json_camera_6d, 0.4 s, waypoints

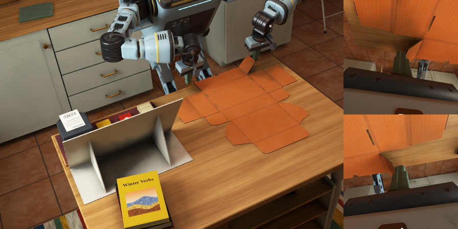R 71 -146 1879, -3 62 78, -87 37 -32, 0. L 380 -259 1974, 0 61 79, -93 30 -24, 0. Base. Camera 1163, -9 -76 -64
{"right": {"position": [0.071, -0.146, 1.879], "rotation": [0.485, 0.695, -0.531, -0.874, 0.365, -0.320], "gripper": 0.000}, "left": {"position": [0.380, -0.259, 1.974], "rotation": [0.380, 0.732, -0.566, -0.925, 0.298, -0.236], "gripper": 0.000}, "base": [0.000, 0.000, 0.000]}

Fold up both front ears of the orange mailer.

{"right": {"position": [0.118, -0.171, 1.889], "rotation": [0.432, 0.566, -0.702, -0.894, 0.373, -0.250], "gripper": 0.000}, "left": {"position": [0.332, -0.249, 1.954], "rotation": [0.420, 0.567, -0.709, -0.907, 0.290, -0.305], "gripper": 0.001}, "base": [0.000, 0.000, 0.000]}
